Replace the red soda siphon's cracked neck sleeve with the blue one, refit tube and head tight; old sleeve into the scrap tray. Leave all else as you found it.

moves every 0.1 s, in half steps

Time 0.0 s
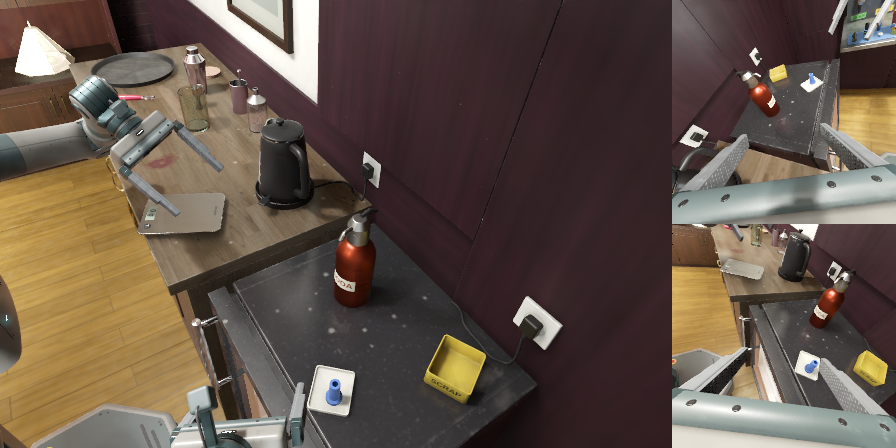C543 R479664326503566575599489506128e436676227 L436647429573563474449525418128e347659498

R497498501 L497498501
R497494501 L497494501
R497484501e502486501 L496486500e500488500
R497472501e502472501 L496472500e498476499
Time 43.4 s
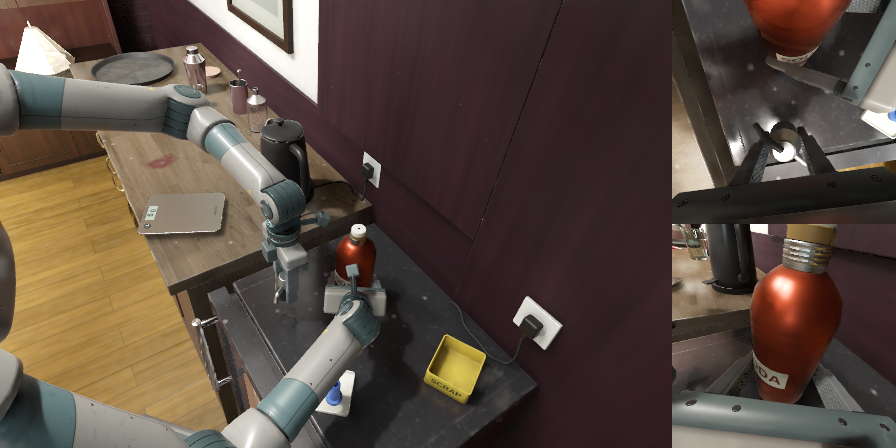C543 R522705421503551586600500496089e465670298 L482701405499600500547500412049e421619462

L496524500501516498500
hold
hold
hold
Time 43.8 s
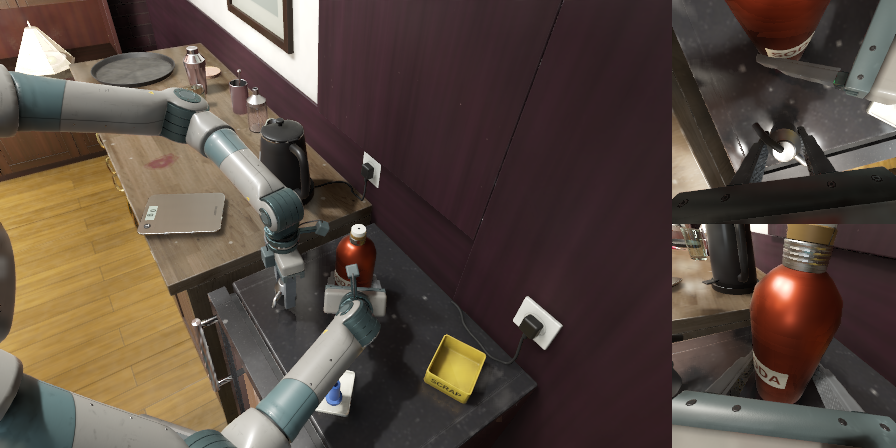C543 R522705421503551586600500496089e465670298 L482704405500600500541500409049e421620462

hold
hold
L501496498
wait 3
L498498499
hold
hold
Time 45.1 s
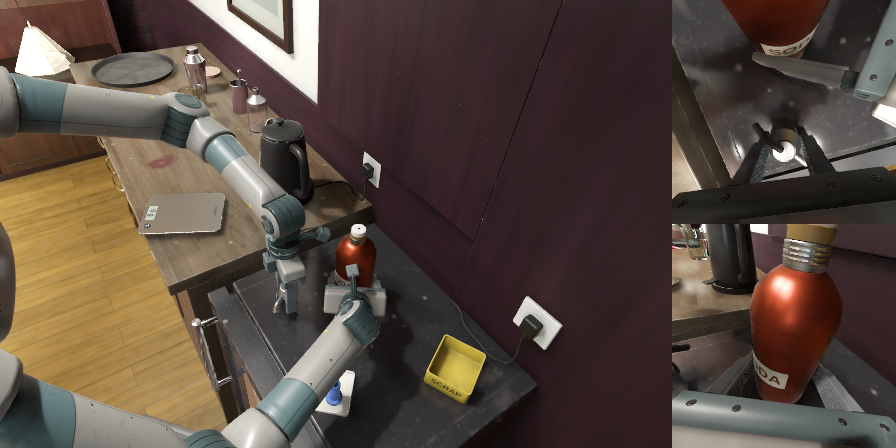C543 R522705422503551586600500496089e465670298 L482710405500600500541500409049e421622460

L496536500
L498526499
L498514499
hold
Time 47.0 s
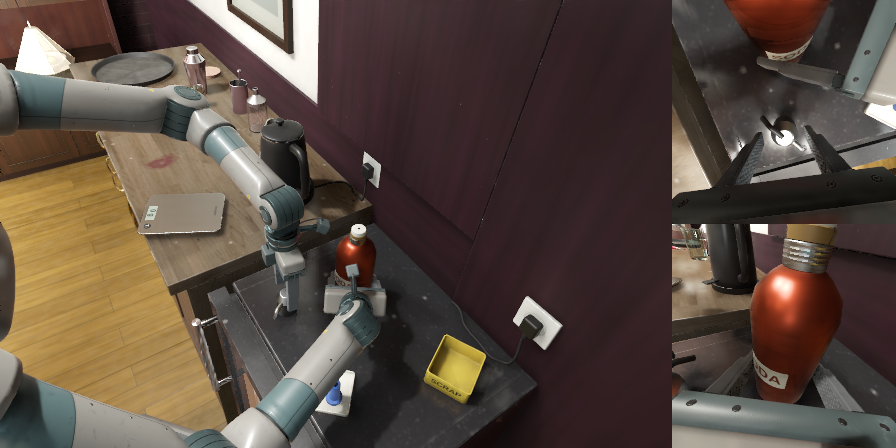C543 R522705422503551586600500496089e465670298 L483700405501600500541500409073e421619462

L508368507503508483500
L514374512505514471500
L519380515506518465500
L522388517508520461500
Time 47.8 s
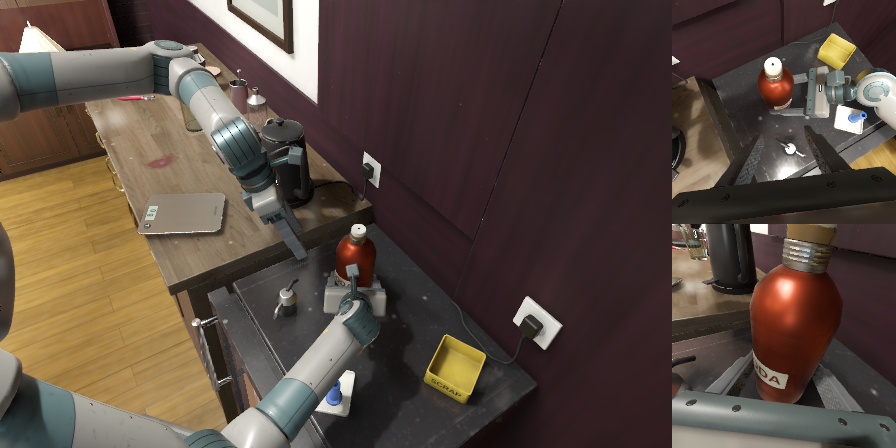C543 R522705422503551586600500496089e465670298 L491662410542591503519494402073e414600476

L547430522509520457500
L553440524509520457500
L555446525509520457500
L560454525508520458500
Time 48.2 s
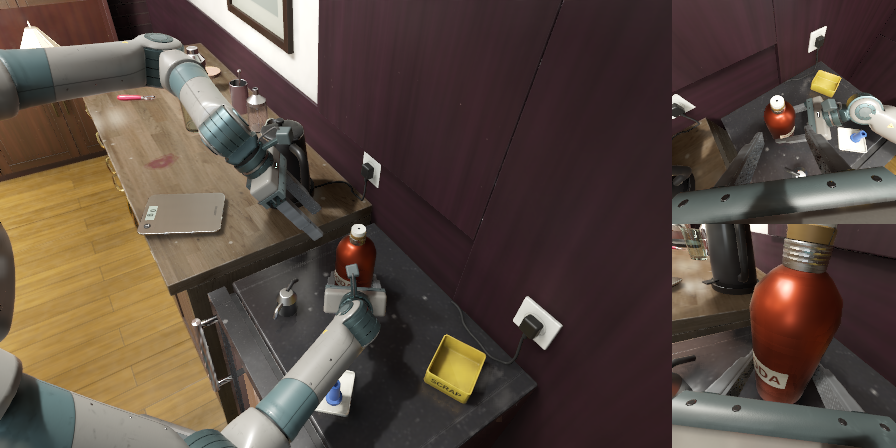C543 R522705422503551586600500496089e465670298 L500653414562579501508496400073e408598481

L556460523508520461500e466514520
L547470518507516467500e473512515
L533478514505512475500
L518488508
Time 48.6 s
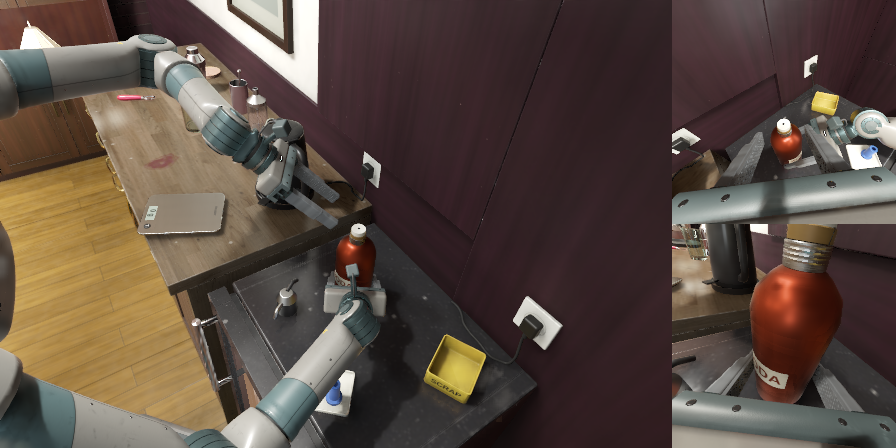C543 R522705422503551586600500496089e465670298 L509648418577564497496500400073e403600484

hold
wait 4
L499498497
hold
hold
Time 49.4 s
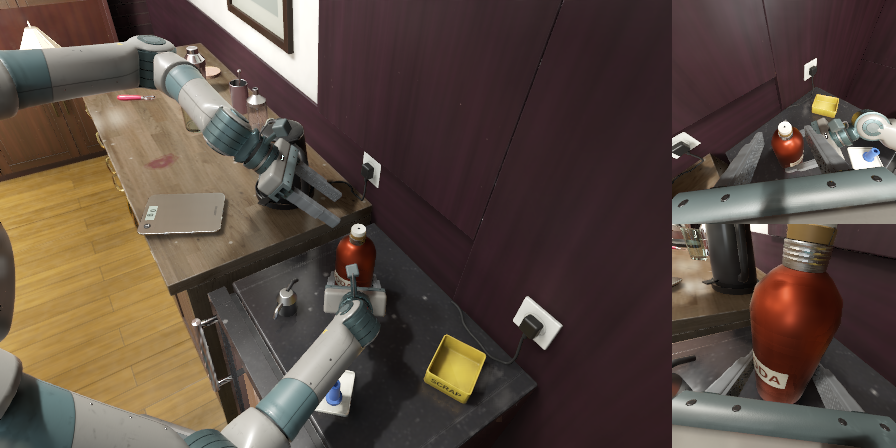C543 R522705422503551586600500496089e465670298 L510647418577563497496500400073e402601485

hold
L511508497500500500480
L527518497
L549532496
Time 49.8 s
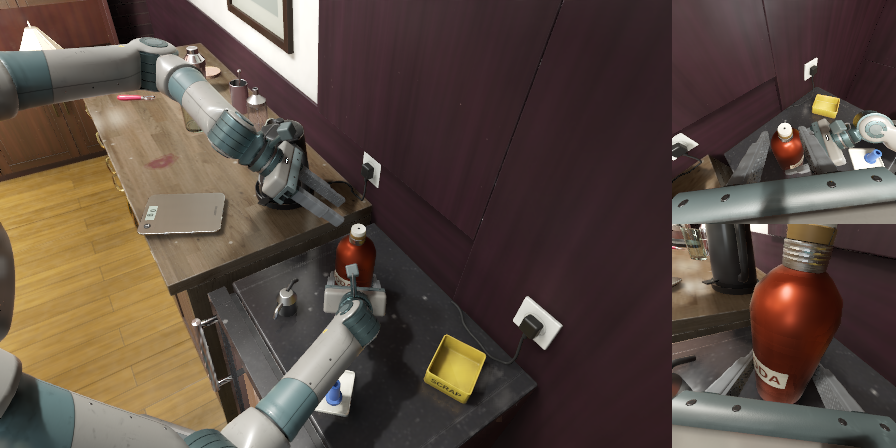C543 R522705422503551586600500496089e465670298 L513649418577563497496500400053e403602484

L560538495501500498500
L556540495
L542534494
L529528498e520514481
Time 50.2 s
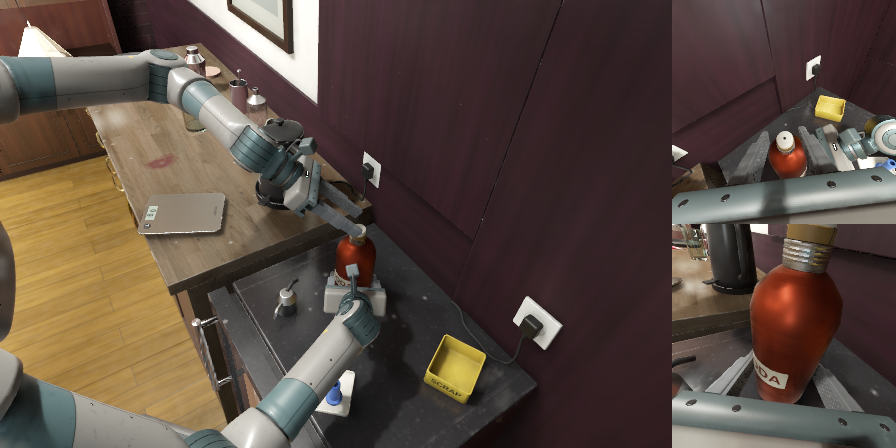C543 R522705422503551586600500496089e465670298 L522656417578563497496500400053e409606479

L518524497
L510516499
hold
hold
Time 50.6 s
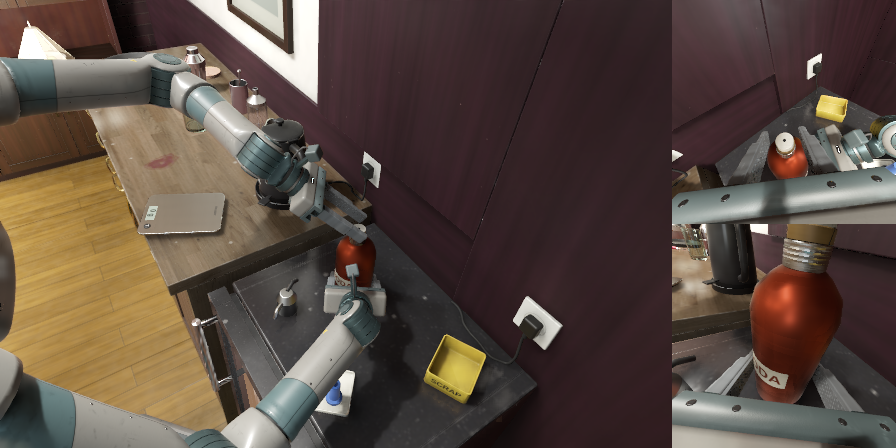C543 R522705422503551586600500496089e465670298 L524659417578563497496500400053e410608477

hold
R498498499500500500524 L497498498500500500460
L497498498500500500460
L497498498500500500465
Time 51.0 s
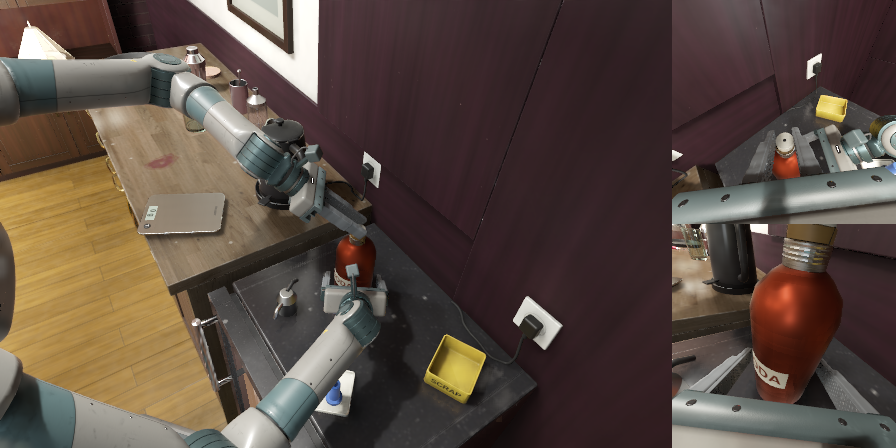C543 R522705422503551586600500496113e465670298 L524659417578563497496500400030e410608477

L498498499
L498496499
L498486499
L498470499
L498448499
L498428499e507452508
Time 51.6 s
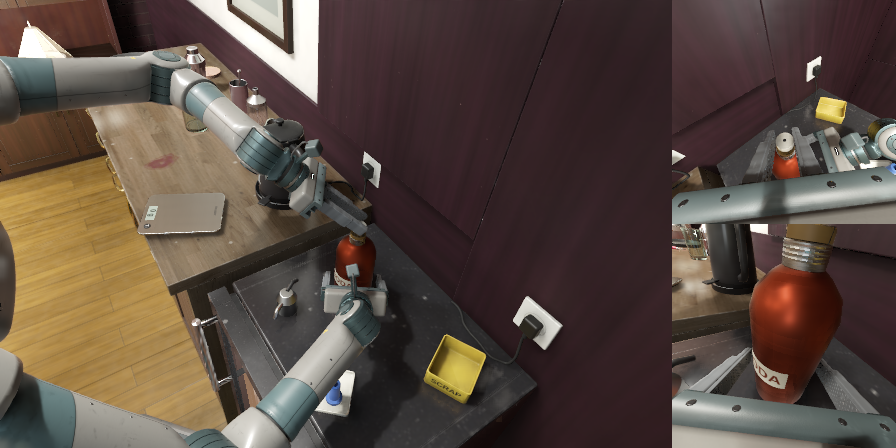C543 R522705422503551586600500496113e465670298 L524655417578563497496500400030e410605478

L498406499e508438509
R498496496 L497388498e507424511
R497484489 L497378498e509418508
R497468477 L498372499e509418505
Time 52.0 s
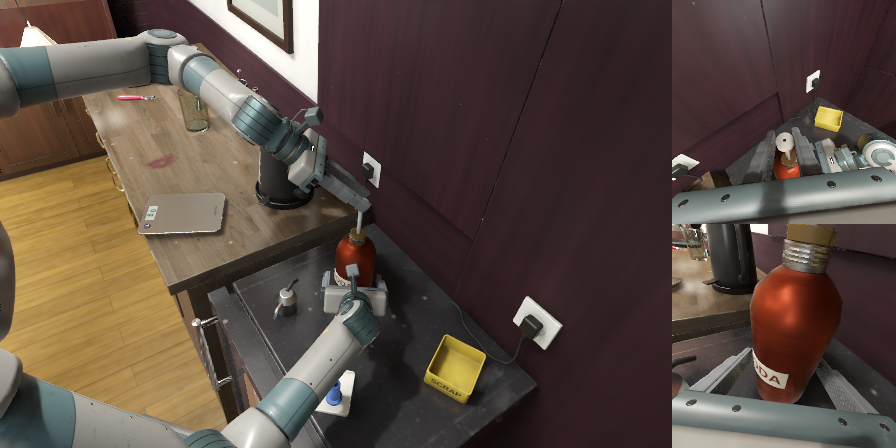C543 R522704421503551586600500496113e465670298 L524638417578563497496500400030e412593480

R496444463500502500500 L497370498e508416502
R495422453498504499500 L497370498e505418503
R492404449497508501500e508494470 L496370502e500418500
R490390453497512501500e513490461 L494374510e494424503
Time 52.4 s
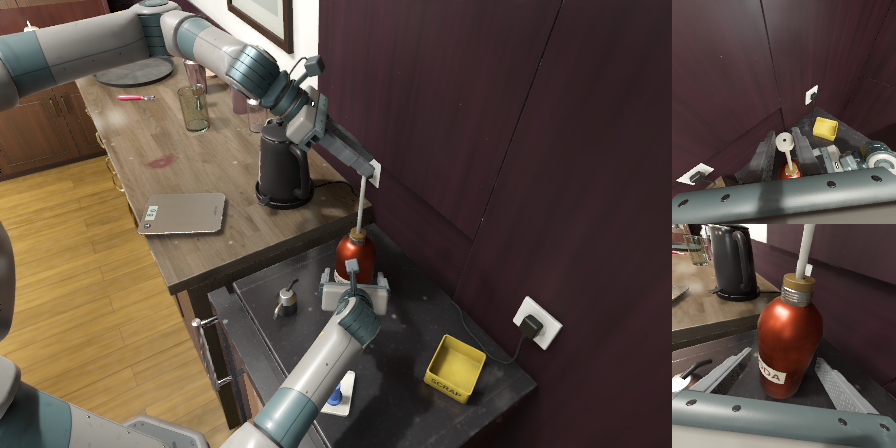C543 R522693414505552585600500494113e465669290 L524615417578563497496500400030e412579480

R490386462495516501500e515492474 L485400542e471442518
R489384471493520500500 L476430578e446464534
R487380483492526502500 L467454606e425482547
R484382491490530501500 L465466618e420490547
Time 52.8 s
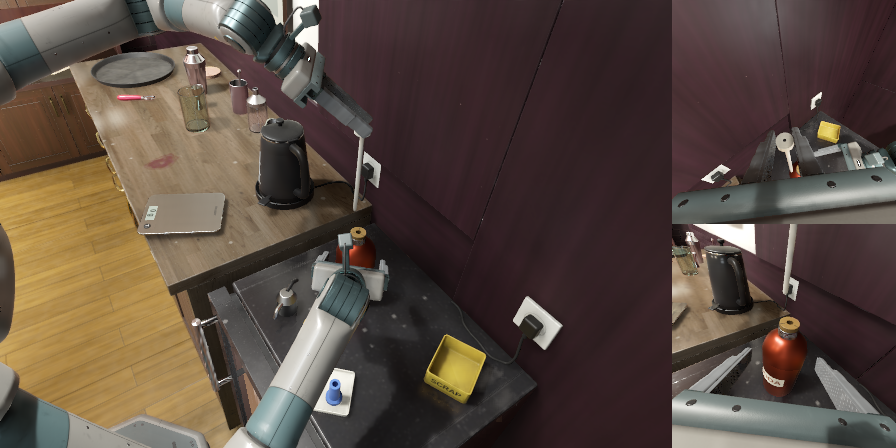C543 R520673408515556582598501482113e467669287 L521602428578563497496500400030e404570485

R485384494490530501500 L464470615
R488394493492528502500 L467474606
R491416492494522503500 L474478582
R492440493495516501500 L482484556
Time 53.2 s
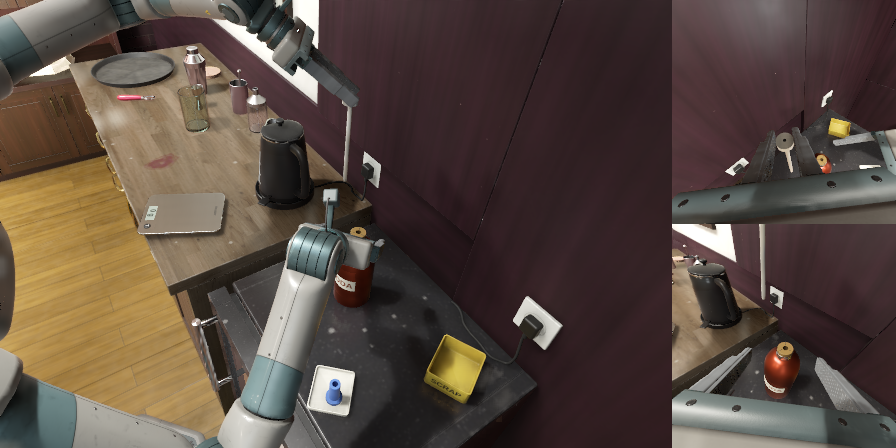C543 R518655408527560575594500466113e471666295 L516597447578563497496500400030e392570492

R496466495 L489490531
hold
hold
R498496496500500500500
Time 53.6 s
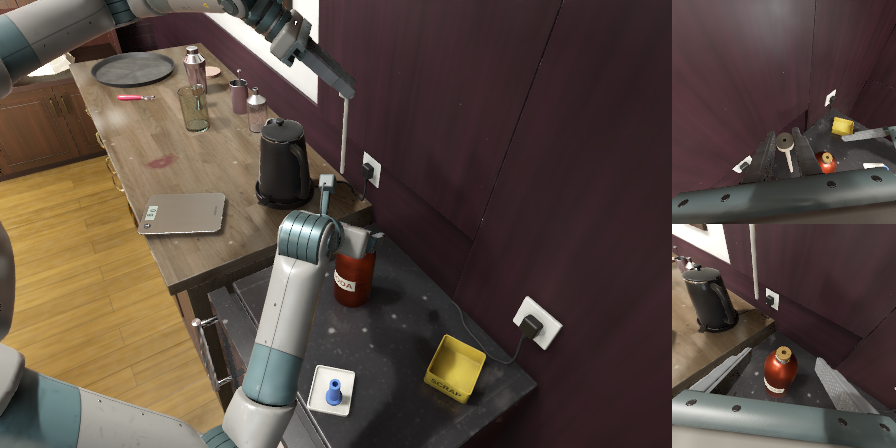C543 R517651407530561573593500462113e473664298 L515596451578563497496500400030e389570493

hold
hold
R498498499
R500500500500500500460
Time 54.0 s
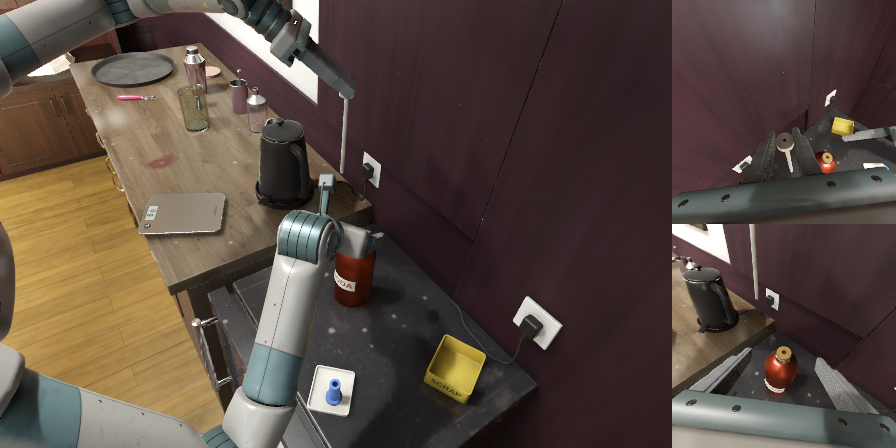C543 R517651407530561573592500462113e473664298 L515596451578563497496500400030e389570493

R505508512500500500460
R511516525500500500460
R518528540500500500482
R522534550
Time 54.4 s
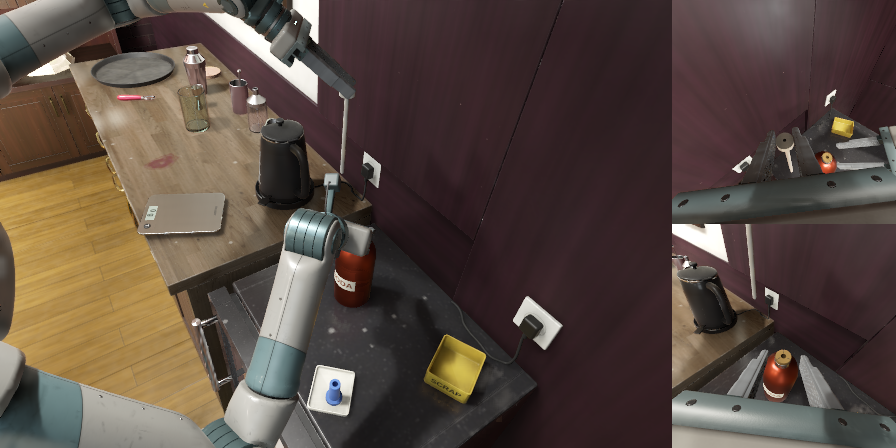C543 R520654412530562573593500462057e473664300 L515596451578563497496500400030e389570493

R519534548
R513530537
R509526524
R505522515
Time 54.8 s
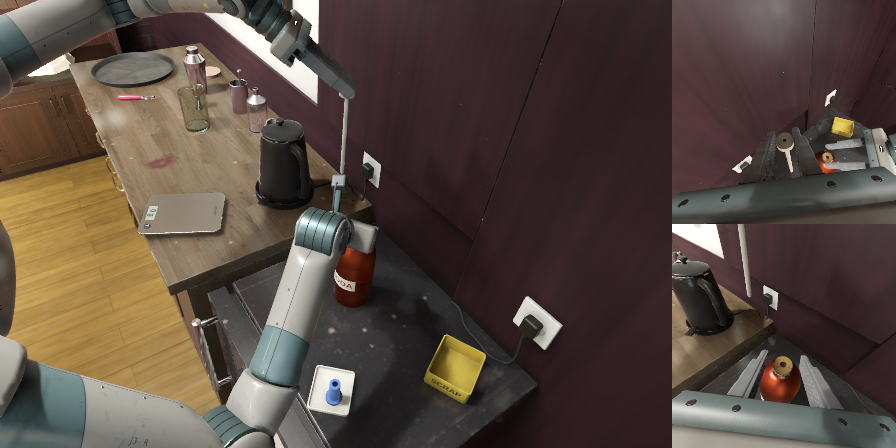C543 R522660419530562573593500462057e472664305 L515596451578563497496500400030e389570493

R503514506
hold
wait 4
R499498497
R500498496
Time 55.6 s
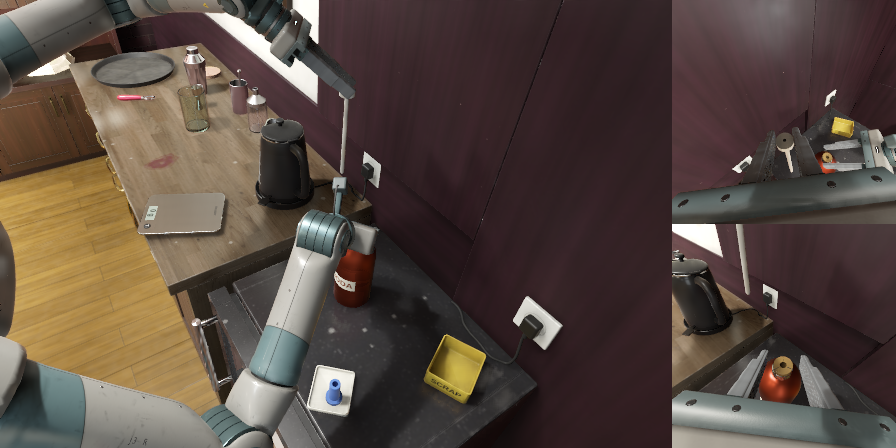C543 R523661420530561573593500462057e471665305 L515596451578563497496500400030e389570493

hold
hold
hold
R498498496500500500460
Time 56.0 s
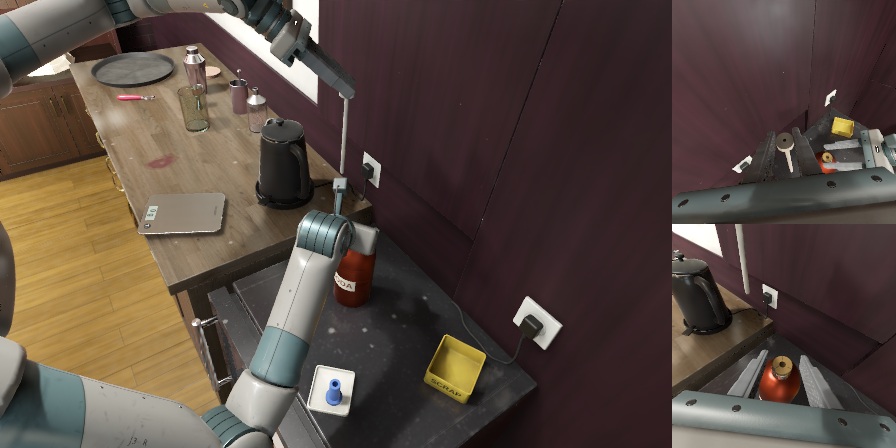C543 R523661419530561573593500462057e471665305 L515596451578563497496500400030e389570493

R498498496500500500460
R499498497500500500460
R499498497500500500490
R498494499500500500490
R498478499500500500490
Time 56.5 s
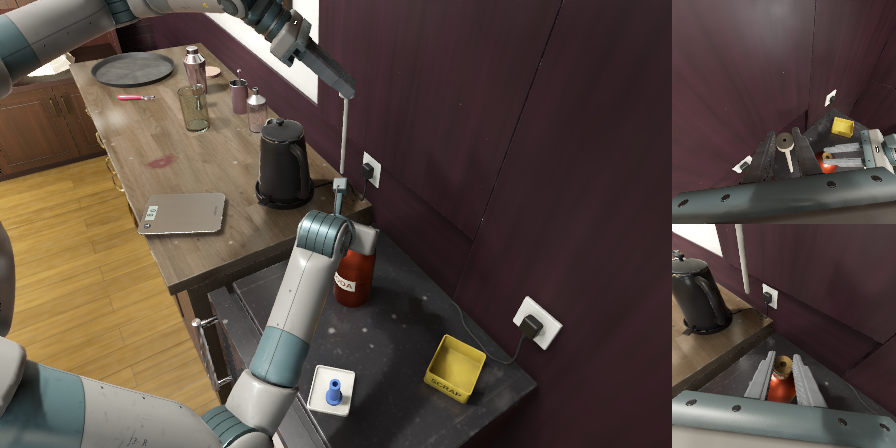C543 R523661419530562573592500462031e471665305 L515596451578563497496500400030e389570493

R498456499
R499432497e522476522
R501418494
R515420481501504498500
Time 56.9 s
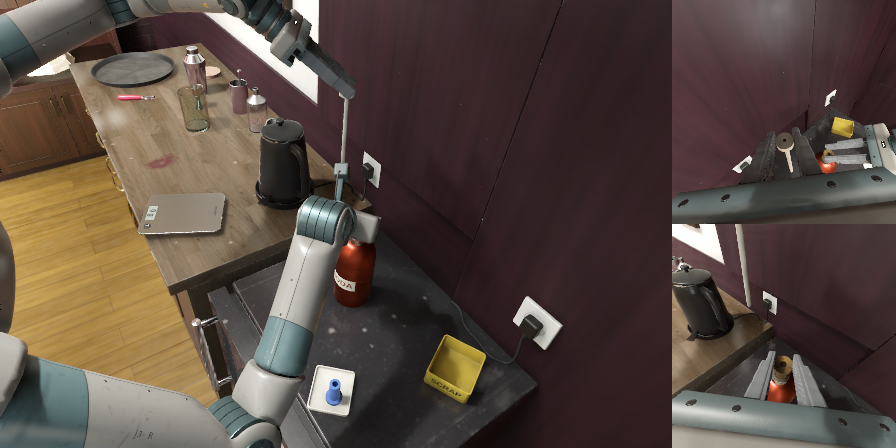C543 R523652419530562573592500462031e475661308 L515596451578563497496500400030e389570493

R534434464500508500500
R560458440500512500500
R581484419502516501500
R592512408501518498500e509502443
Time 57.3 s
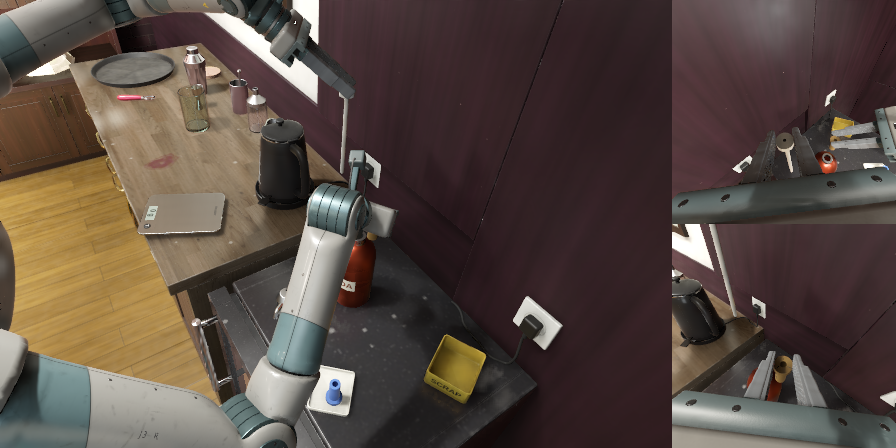C543 R532644411534562571590500456031e480657304 L515596451578563497496500400030e389570493

R594532404501520498500
R589552408500520500500
R586564413500520500500
R583572416500518500500
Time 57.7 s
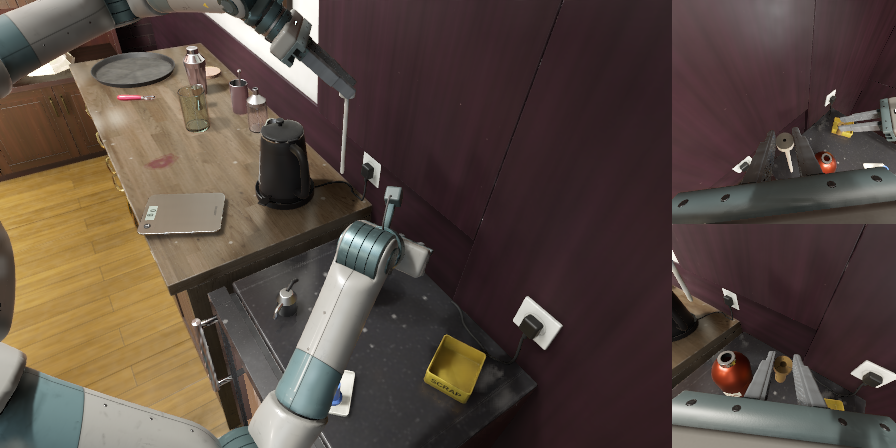C543 R548652395542561567585500447031e479659293 L515596451578563497496500400030e389570493

R583572416501518498500
R580574417501518498500
R582572418500518500500e486510464
R580574417500518500500e487508470
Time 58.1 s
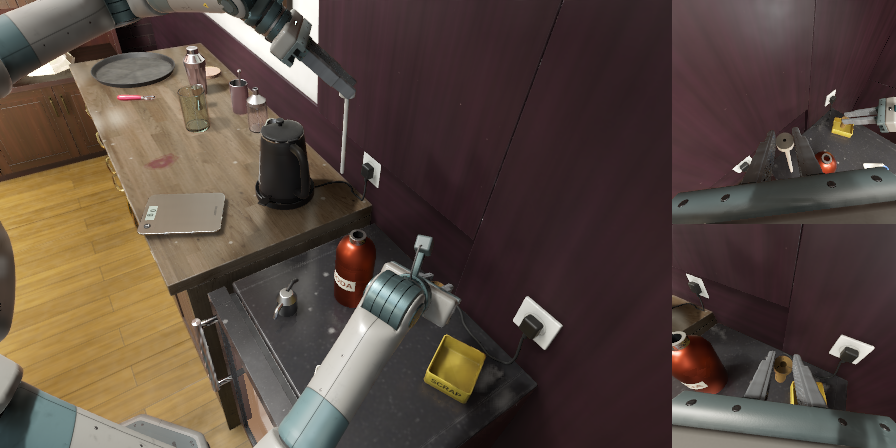C543 R562665381549561562579501438031e477661284 L515596451578563497496500400030e389570493

R579574418498516499500e491506476
R569582429498514499500e489508480
R556584442498512499500
R535578463500510500500
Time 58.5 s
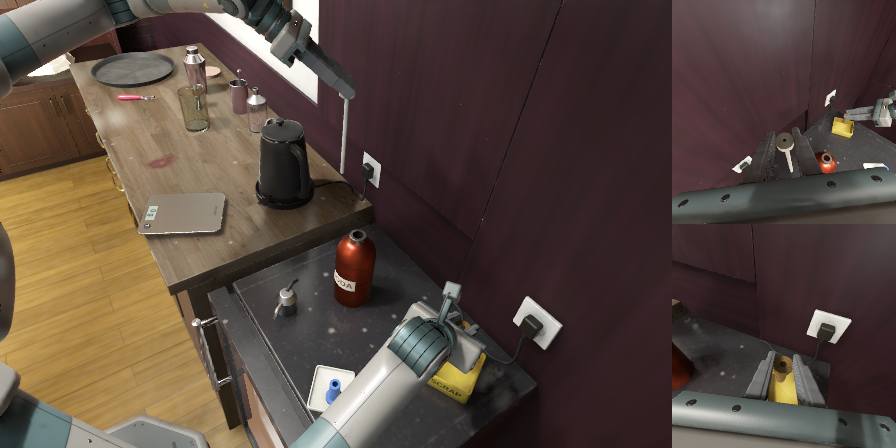C543 R574677370553561558574500432031e475663279 L515596451578563497496500400030e389570493

R516562479
R505536491
hold
hold
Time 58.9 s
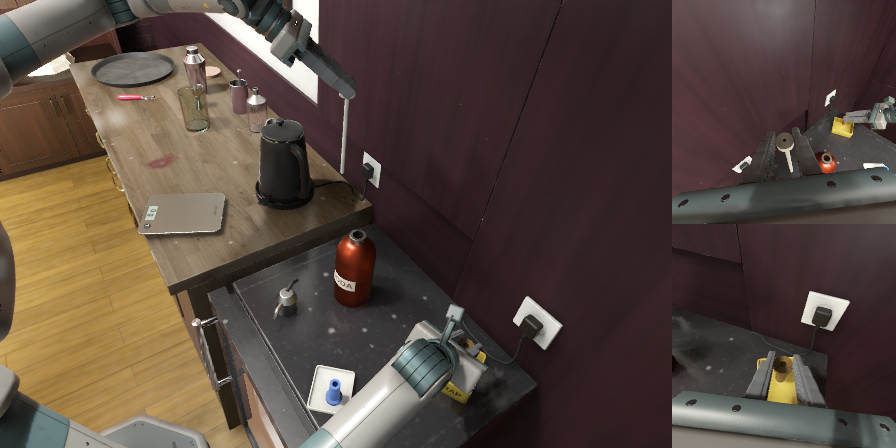C543 R578687366555561557571500430031e473664279 L515596451578563497496500400030e389570493

hold
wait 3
R496496502
hold
hold
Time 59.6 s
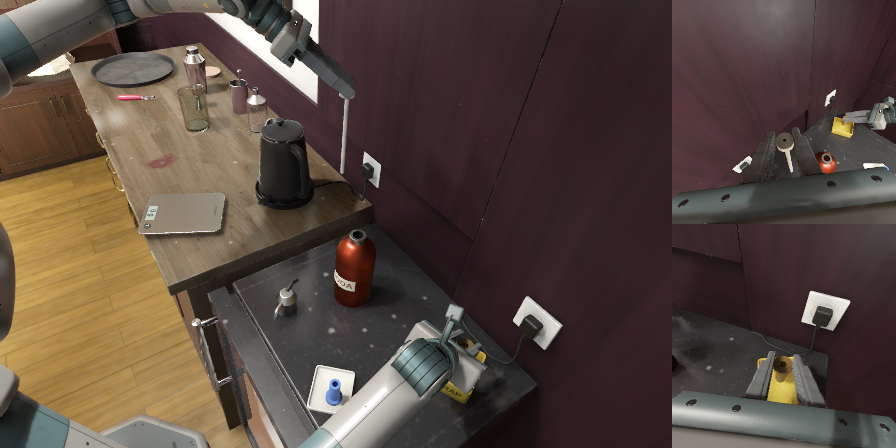C543 R577687367555561556571501430031e473664279 L515596451578563497496500400030e389570493

hold
hold
R497516498
R495536497
R495552497
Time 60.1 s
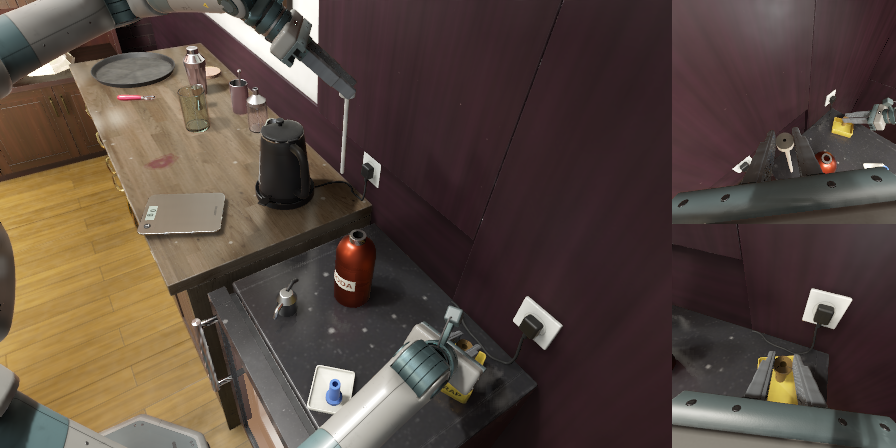C543 R577690367555562556571501430031e472665279 L515596451578563497496500400030e389570493

R497556498499500497500
R497548498
R497534498
R497518498500500500500
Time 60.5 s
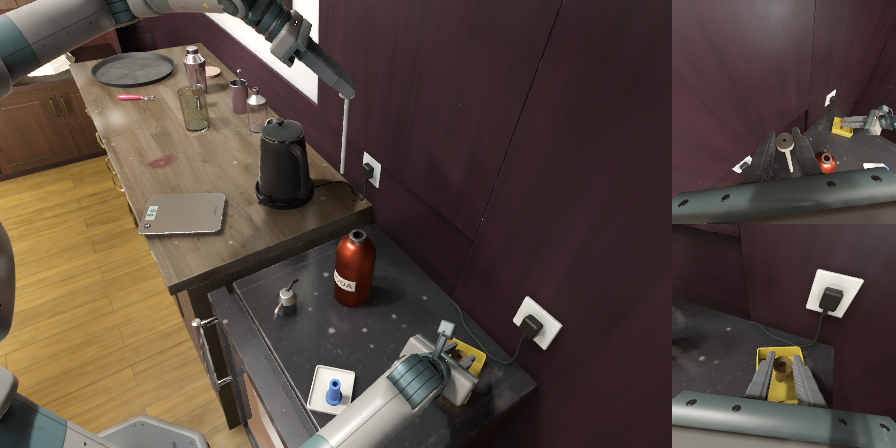C543 R577698367556561556571500430031e470666280 L515596451578563497496500400030e389570493

hold
R498500499
hold
hold
R498498499500500500525
